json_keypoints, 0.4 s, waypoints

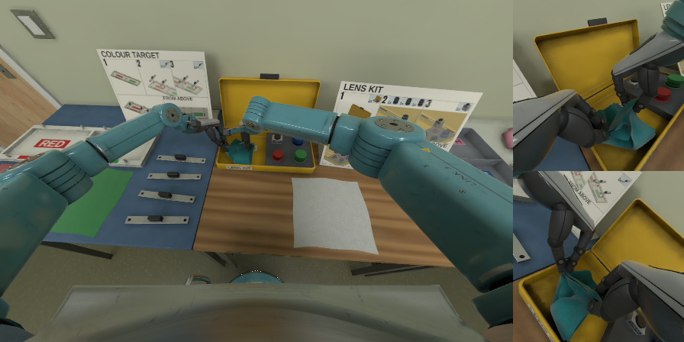R 597 40 77, -8 6 -99, 98 17 -7, 0, tips 15 35 124, 21 49 125, 4 52 125. L 603 123 77, -22 -46 -86, -94 34 6, 0, tips 13 -37 125, 22 -47 124, 4 -48 124. Base. Head 0 55. Camera 139 0 556, 57 0 -82, 0 -100 0
{"right": {"points": [607.1, 32.5, 196.7, 587.3, 37.9, 78.0, 607.3, 41.3, 76.6], "thumb": [15.0, 35.3, 123.8], "index": [21.4, 49.2, 124.8], "middle": [4.5, 52.1, 124.5]}, "left": {"points": [629.9, 177.7, 180.2, 594.0, 126.3, 77.4, 612.8, 119.6, 76.1], "thumb": [13.3, -36.7, 124.8], "index": [21.6, -47.0, 124.4], "middle": [4.5, -47.7, 123.9]}, "base": [0.0, 0.0, 0.000], "head": [-0.001, 0.960]}

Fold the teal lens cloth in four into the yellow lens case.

{"right": {"points": [628.2, 26.0, 160.0, 614.8, 35.9, 40.7, 634.8, 39.5, 40.5], "thumb": [15.5, 42.1, 121.9], "index": [20.7, 44.5, 122.8], "middle": [4.6, 51.2, 124.3]}, "left": {"points": [651.2, 167.9, 148.9, 624.6, 123.8, 40.1, 643.5, 117.4, 39.9], "thumb": [16.1, -46.6, 122.1], "index": [20.3, -41.8, 122.5], "middle": [4.5, -47.6, 124.4]}, "base": [0.0, 0.1, 0.000], "head": [0.000, 0.960]}
